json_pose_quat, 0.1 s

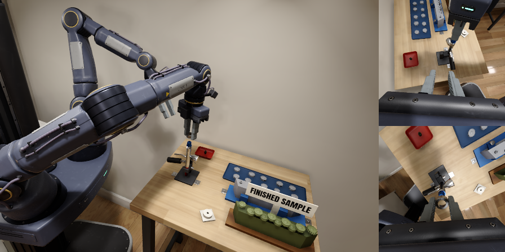R 499 112 216, 0 -1 -100, 75 -66 0, 27. L 399 209 238, 50 -30 -81, -51 -86 0, 27. Base. Camera 535 -544 606, -6 88 -48, 99 11 9
{"right": {"position": [0.499, 0.112, 0.216], "rotation": [0.002, 0.910, 0.414, -0.003], "gripper": 0.027}, "left": {"position": [0.399, 0.209, 0.238], "rotation": [0.080, 0.919, -0.251, 0.295], "gripper": 0.027}, "base": [0.000, 0.000, 0.000]}

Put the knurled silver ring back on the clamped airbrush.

{"right": {"position": [0.500, 0.112, 0.197], "rotation": [0.001, 0.911, 0.413, -0.001], "gripper": 0.000}, "left": {"position": [0.400, 0.209, 0.238]}}
